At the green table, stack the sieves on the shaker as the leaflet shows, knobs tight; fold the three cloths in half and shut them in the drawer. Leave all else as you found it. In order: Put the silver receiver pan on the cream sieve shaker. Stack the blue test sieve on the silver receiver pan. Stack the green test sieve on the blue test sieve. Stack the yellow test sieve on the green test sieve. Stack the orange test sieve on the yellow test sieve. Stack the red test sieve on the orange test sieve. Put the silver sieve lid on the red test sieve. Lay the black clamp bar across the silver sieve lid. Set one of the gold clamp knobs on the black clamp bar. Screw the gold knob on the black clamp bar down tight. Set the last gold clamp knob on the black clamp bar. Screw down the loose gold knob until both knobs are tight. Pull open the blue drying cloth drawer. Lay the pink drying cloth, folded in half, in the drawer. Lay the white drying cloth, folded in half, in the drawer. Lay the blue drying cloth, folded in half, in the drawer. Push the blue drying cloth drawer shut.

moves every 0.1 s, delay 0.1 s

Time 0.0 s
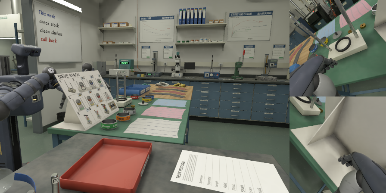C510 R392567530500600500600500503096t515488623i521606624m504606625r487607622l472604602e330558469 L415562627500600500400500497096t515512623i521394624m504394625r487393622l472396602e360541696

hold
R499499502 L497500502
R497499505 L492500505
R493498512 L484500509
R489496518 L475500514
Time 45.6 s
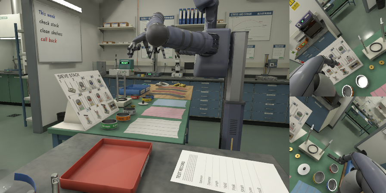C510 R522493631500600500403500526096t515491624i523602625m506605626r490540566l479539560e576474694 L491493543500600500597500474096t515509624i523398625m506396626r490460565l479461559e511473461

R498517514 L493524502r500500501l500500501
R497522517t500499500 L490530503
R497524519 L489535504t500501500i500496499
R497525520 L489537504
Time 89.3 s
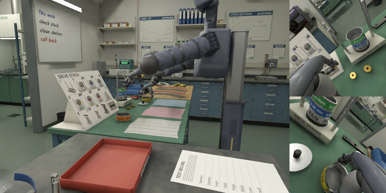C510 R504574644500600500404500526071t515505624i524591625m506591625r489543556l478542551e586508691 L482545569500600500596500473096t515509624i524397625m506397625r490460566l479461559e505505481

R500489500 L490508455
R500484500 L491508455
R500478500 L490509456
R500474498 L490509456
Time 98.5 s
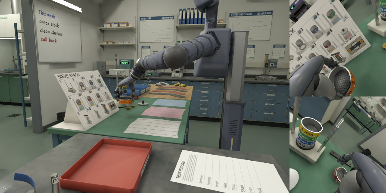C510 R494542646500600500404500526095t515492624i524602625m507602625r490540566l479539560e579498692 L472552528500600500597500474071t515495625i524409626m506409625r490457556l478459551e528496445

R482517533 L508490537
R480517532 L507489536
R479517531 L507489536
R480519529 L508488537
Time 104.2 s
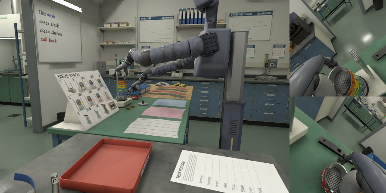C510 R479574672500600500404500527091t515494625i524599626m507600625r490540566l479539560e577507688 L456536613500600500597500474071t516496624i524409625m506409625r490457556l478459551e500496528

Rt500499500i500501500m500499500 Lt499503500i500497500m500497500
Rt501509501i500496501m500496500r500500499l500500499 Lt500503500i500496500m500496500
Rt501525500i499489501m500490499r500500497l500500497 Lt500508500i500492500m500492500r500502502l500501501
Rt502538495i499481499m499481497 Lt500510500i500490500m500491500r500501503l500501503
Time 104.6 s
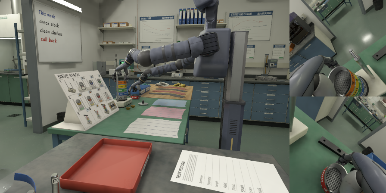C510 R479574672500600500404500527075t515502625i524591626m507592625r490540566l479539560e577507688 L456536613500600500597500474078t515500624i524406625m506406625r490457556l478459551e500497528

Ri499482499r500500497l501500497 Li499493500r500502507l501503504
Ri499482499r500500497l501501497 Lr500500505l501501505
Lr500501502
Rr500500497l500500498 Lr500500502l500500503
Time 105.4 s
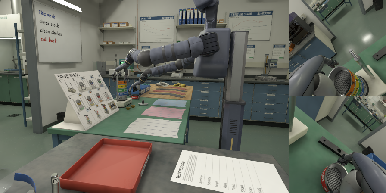C510 R479574672500600500404500527070t515505625i524589626m506590625r490541558l479540553e577507688 L456536613500600500597500474096t515509624i523397625m506397625r490459564l478461559e500497528

Rt501527498i499487500m500486499 L501498499r500501501
Rt501525498i499488500m500487499r499501499l500501499 L501494499r500501501
Rt501523499m500488499r499501499 L500486500
Ri499489500 L500479500
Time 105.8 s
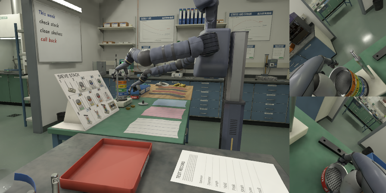C510 R479574672500600500404500527070t515505625i524589626m506591625r490542557l478541551e577507688 L456534613500600500597500474096t515509624i523397625m506397625r490460566l478461559e500496528

Rr500501499 L506476498
Rt501526498i499488500m500487498 L514477496
Rt501528498i499486500m500486499 L524484493
Rt501529497m500485498 L534493491
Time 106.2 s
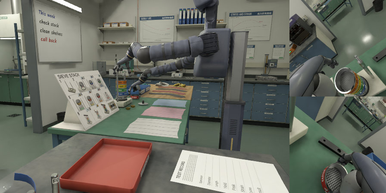C510 R479574672500600500404500527070t515504625i524589626m506590625r490543556l478542551e577507688 L460524612500600500597500474096t515509624i523397625m506397625r490460566l478461559e499492527

L540499490e498502488
L541500489e499504490
L540502490e500506493
L537507492e500504496
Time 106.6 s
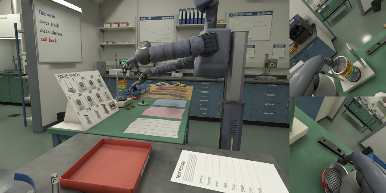C510 R479574672500600500404500527070t515505625i524589626m506590625r490543556l478542551e577507688 L477523607499600501597501474096t515509624i523397625m506397625r490460566l478461559e498494522

L531514497e500500500
L524522503e501502503
R500498500 L518530508
R500497500t501528498m500486499 L514536511
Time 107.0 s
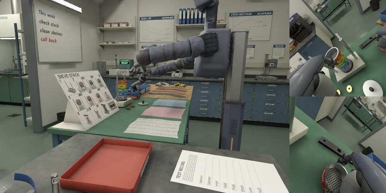C510 R479574672500600500404500527070t515505625i524589626m506590625r490543556l478542551e578507688 L490531607499600500597501474096t515509624i523397625m506397625r490460566l478461559e498495521

R500492500 L511538512
R500488500 L510539513
R500483499 L509539511e508517510
R500478499t502530497i498486500m500485498 L508538509
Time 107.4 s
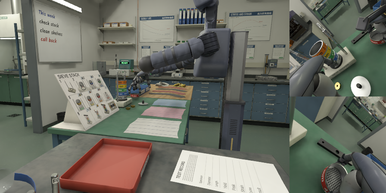C510 R479570672500600500404500527070t515504625i524589626m506590625r490543556l478542551e578506689 L495548612500600500597500474096t515509624i523397625m506397625r490460566l478461559e502504526

R500473499 L505534505
R499469497 L502530502e509520501
R498466494 L501522500500500500500
R496464491t502531497i499485500m500484498 L501513499
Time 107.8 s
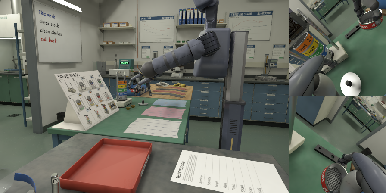C510 R478558671500600500404500527070t515505625i523589626m506590625r490543556l478542551e578502691 L497563614500600500597500474096t515509624i523397625m506397625r490460566l478461559e505512528

R495463489 L500507500
R495463489
R495464488
R495464488 L500499499
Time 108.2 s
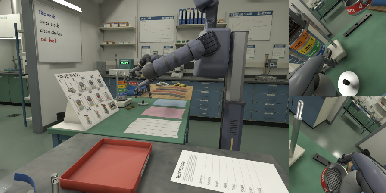C510 R476541666500600500404500527070t515505625i524589626m506590625r490543556l478542551e575497691 L497566614500600500597500474096t515509624i523397625m506397625r490460566l478461559e506514528

R495463488t502532496i498484499
R495463488
R495464488
R495464489
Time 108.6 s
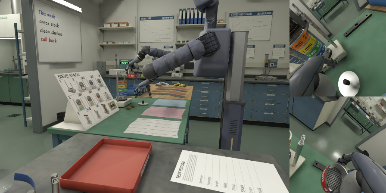C510 R474525661500600500404500527070t515505625i523589626m506590625r490543556l478542551e570491690 L497565614500600500597500474096t515509624i523397625m506397625r490460566l478461559e506514528

R494465488t501531497i499485500
R494467486t501530497m500485498
R493472482t501528498i499486500m500486498
R492478478
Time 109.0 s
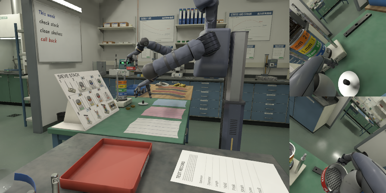C510 R471510655500600500404500527070t515505625i524589626m506590625r490543556l478542551e564485687 L497565614500600500597500474096t515509624i523397625m506397625r490460566l478461559e506514528

R490487472t501529497m500485498
R489494468t501531497i499485500
R488497466
R488499464500500501500
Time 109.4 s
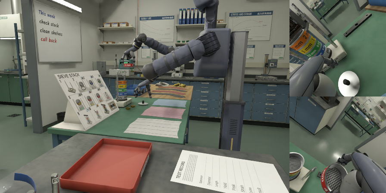C510 R467505643501600500404501527070t515504625i524589626m506590625r490543556l478542551e555482681 L497565614500600500597500474096t515509624i523397625m506397625r490460566l478461559e506514528

R488500463
R488500464
R488500464t502532497m500484498
R488501464
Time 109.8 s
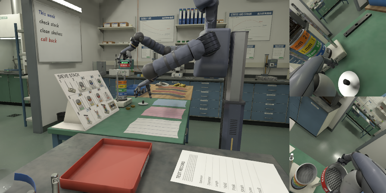C510 R461506626500600500404500527070t515504625i524589626m506590625r490543556l478542551e545481672 L497565614500600500597500474096t515509624i523397625m506397625r490460566l478461559e506514528

R490505469
R492511475
R494518483t502533496i498484499
R497524490
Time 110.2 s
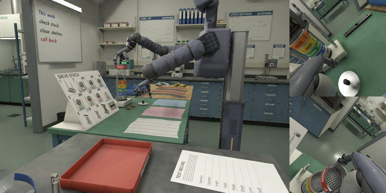C510 R456509614500600500404500527070t515505625i524589626m506590625r490543556l478542551e538481662 L497565614500600500597500474096t515509624i523397625m506397625r490460566l478461559e506514528

R499526496
R500524499e501517499
R500521500e502515500
R500517500t502531497i499485500
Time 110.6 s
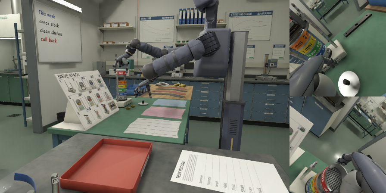C510 R456520612500600500404500527070t515505625i523589626m506590625r490543556l478542551e537487661 L497565614500600500597500474096t515509624i523397625m506397625r490460566l478461559e506514528

R501511500
R501507500
R500503500
R500501500
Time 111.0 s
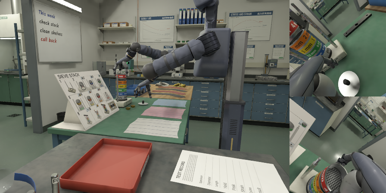C510 R456525612500600500404500527070t515504625i524589626m506590625r490543556l478542551e538490661 L497565614500600500597500474096t515509624i523397625m506397625r490460566l478461559e506514528

Rt501532496
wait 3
R501500500
R500501500
R500502501
R500503500t501530497m500485498
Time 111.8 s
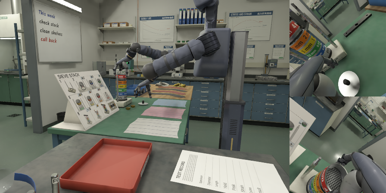C510 R456526612500600500404500527070t515505625i524589626m506590625r490543556l478542551e538490661 L497565614500600500597500474096t515509624i523397625m506397625r490460566l478461559e506514528

R501503500
R501503500
R500502500
R500502500
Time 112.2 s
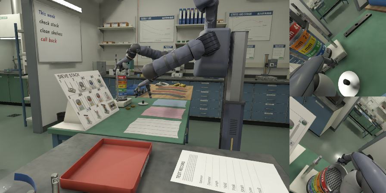C510 R456527612500600500404500527070t515505625i524589626m506590625r490543556l478542551e538491661 L497565614500600500597500474096t515509624i523397625m506397625r490460566l478461559e506514528

R500503500
R500503500
R500502500
R500502500
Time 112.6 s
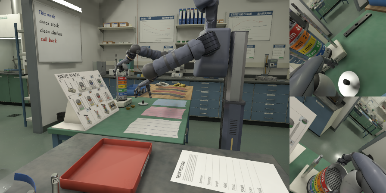C510 R456528612500600500404500527070t515505625i524589626m506590625r490543556l478542551e538492661 L497565614500600500597500474096t515509624i523397625m506397625r490460566l478461559e506514528

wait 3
R500501500
R500501501
hold
R500501501
hold
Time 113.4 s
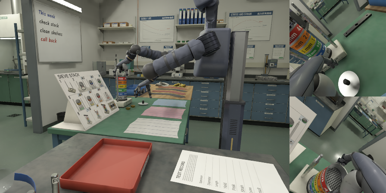C510 R456529612500600500404500526070t515505625i524589626m506590625r490543556l478542551e539492661 L497565614500600500597500474096t515509624i523397625m506397625r490460566l478461559e506514528

hold
Rt501516500i499492500m500492499 L500501500t500490500i500508500m500508500
Rt500499500i500499500m500499500 L500502500t500486500i500511500m500512500
Rt500499500i500502500m500501500 L500504500t500487500i500511500m500512500
Rt500498500i500503500m500503500 L500506501t500488500i500510500m500512500
Rt500497500i500504500m500504500 L500507501t500487500i500512500m500512500
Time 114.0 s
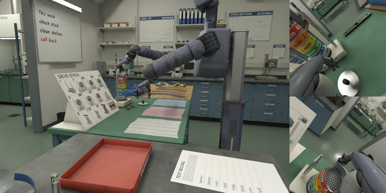C510 R456529613500600500404500527074t515502625i524591626m506592625r490543556l478542551e539492661 L497567614500600500597500474071t515495624i523409626m506409625r490460566l478461559e507514527

Rt500492500i500508500m500508500r500499502l500499501 L500507500t500494500i500511500m500512500
Rt500491500i500509500m500509500r500497503l501497503 L500507500t500496500i500505500m500505500
Rr500498506l501498505 L500507500t500497500i500505500m500504500
Ri500503500r500499504 L500506500
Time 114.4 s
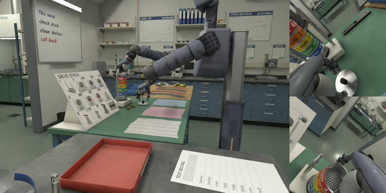C510 R456529613500600500404500527092t515493625i524601626m506601625r490540558l478539553e539492661 L497570614500600500597500474051t515486624i523420626m506421625r490460566l478461559e507516528

Rt500499500r500500503 L500506500t500498500i500502500
Rt500499500r500500502l500500502 L500507501t501491499i500505499m500505499r500500498l501500499
Rr500500502 L500506501t500499500i501500500m501500500r500500501l501500501
Rr500500502l500500502 L500504500i500499500m500499500r500500501l500500501
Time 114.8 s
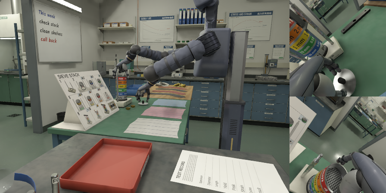C510 R456529613500600500404500527095t515491624i524600626m506602625r490540563l478539557e539492661 L497573615500600500597500474040t515480624i523425625m506425625r490460565l479461559e508517528

Rr500500502 L500503500r500500501
Rr500500502l501500502 Lm500499500
Rr500500502
hold
hold
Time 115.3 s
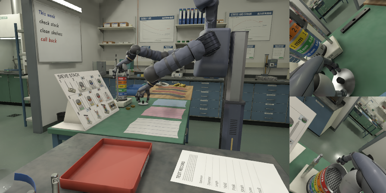C510 R456529613500600500404500527095t515491624i524600626m506602625r490540566l479539559e539492661 L497574615500600500597500474045t515483624i523423625m506423625r490460566l478461560e509518528

R500497500 Lt500495500i500505500m500505500
R500494500
R500489500 Lt500495500i500505500m500505500
R501484500 Lt500496500i500505500m500505500
R501478499 Lt500496500i500505500m500505500
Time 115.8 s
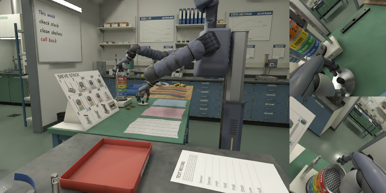C510 R456527613500600500404500527095t515491624i524600626m506602625r490540566l479539560e538490661 L497574615500600500597500474035t515478624i523428625m506428625r490460566l478461560e509518528

R500473500 Lt500496500i500505500m500505500
R500471504 Lt500496500i500505500m500505500
R499472510 Lt500496500i500505500m500505500
R499480520500499499500 Lt500496500i500505500m500505500
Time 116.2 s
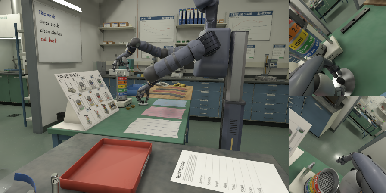C510 R456515613500600500404500526095t515491624i524600626m506602625r490540566l479539560e538485661 L497574615500600500597500474025t515474624i523434625m506434625r490460566l478461560e509518528

R498488529 Lt500496500i500505500m500505500
R498494537500498500500 Lt500496500i500505500m500505500
R498498540 Lt500496500i500505500m500505500
R498500541500498500500e514504517 Lt500495500i500506500m500505500
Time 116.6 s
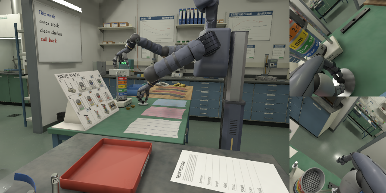C510 R455509625500600500403500525095t515491624i524600626m506602625r490540566l479539560e541481667 L497574615500600500597500474014t515469624i523440626m506440625r490460566l478461560e509518528

R498500541e513505515 Lt499500500i500506500m500501500
R497500541500499500500 Lt500492497i499504498m500503498r500500499
R497500541500498500500 Lt502479492i498509496m499509495r500500497l501500498
R498501540 Lt504467485i497513493m499514492
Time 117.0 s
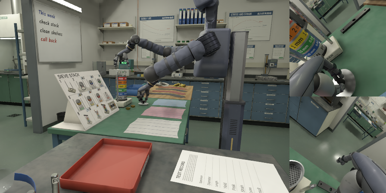C510 R454509644501600500403501522095t515491624i524600626m506602625r490540566l479539560e547483674 L497574615500600500597500474010t515468625i524444626m506443625r490460566l478461560e509518528

R498502539501499501500 Lt504466484i497516492m499515491r500500497l501500497
R498507535500499501500 Lm499516492r500500497
R498514530500499500500 Lt504468485i496516493r500500497l501500497
R498524522 Lm497517491r500500497
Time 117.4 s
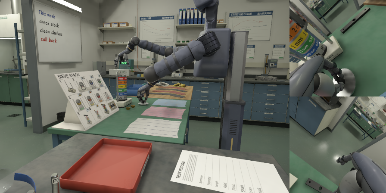C510 R453510661500600500402500520095t515491624i524600626m506602625r490540566l479539560e552483678 L497574615500600500597500474007t516465624i525445625m508443625r490460562l479461557e509518528

R497533516 Lr500500497l500500498
R498538512 Ll500500498
R498539510 L500500499i496521491m503508496r500499497l500500498
R498539510 Li496524489m502500500l500499498
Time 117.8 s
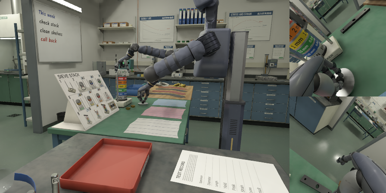C510 R452524669500600500402500519095t515491624i524600626m506602625r490540566l479539560e554489679 L497574615500600500597500474000t514461623i524441626m503454620r491460559l479461554e509518528

R498540510 Lt505472486i495526488m502502500
R498540509 Li495523490m501502500r499499499l500499499
R498540508
R498539505 Lt502472486i494527488m500500501r499498499l500499499
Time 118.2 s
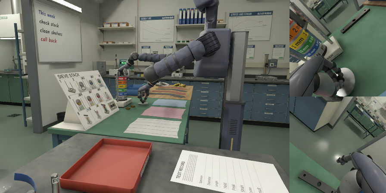C510 R451542674500600500402500519095t515491624i524600626m506602625r490540566l479539560e555496679 L497574615500600500597500474000t517461623i525440627m505454621r490459557l479460552e509518528

R499538503 Lt501472486i492528487
R500535502
R500530500
R500523500
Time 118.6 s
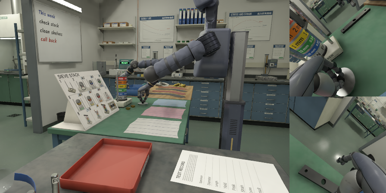C510 R451559675500600500402500519095t515491624i524600626m506602625r490540566l479539560e554502676 L497574614500600500597500474000t517461623i526441626m505454621r490458556l478459551e509518528

R500518500
R500512500 Lm501499501
R500507500
Li492528486
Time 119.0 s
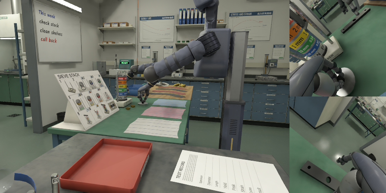C510 R451567675500600500402500519095t515491624i524600626m506602625r490540566l479539560e554506674 L497574614500600500597500474000t517461623i526441626m505454621r490457556l478459551e509518528

R500501500
Lm500498502
hold
Rt500504500i500500499m500496500 Li492529485m500497502
